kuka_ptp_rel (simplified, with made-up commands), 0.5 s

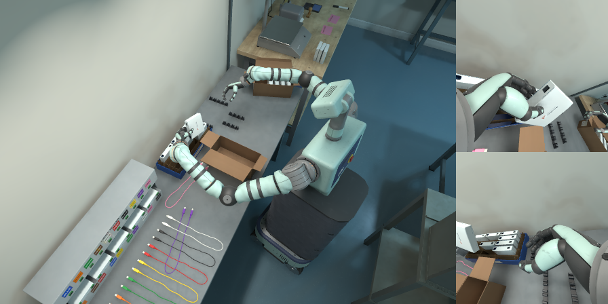R joints 84 43 -61 70 119 -51 71, 637 -2 211, -24 83 -50, 95 10 -29, 28, tips 13 19 105, 20 60 106, 5 59 105. L joints 48 51 0 71 119 -82 79, 631 306 227, 7 -98 -18, -90 -14 42, 18, tips 13 -23 104, 20 -54 105, 6 -54 106. Torso joints 237. Base. Camera -84 922 1348, 35 -46 -81, -77 -64 3

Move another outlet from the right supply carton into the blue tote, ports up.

R: PTP_REL {A1 -4.79, A2 9.89, A3 4.27, A4 1.41, A5 4.95, A6 -11.68, A7 -20.64}
R: GRIP(28.1)
L: PTP_REL {A1 10.91, A2 4.45, A3 -6.91, A4 -9.31, A5 -1.99, A6 -12.56, A7 -6.03}
L: GRIP(3.0)
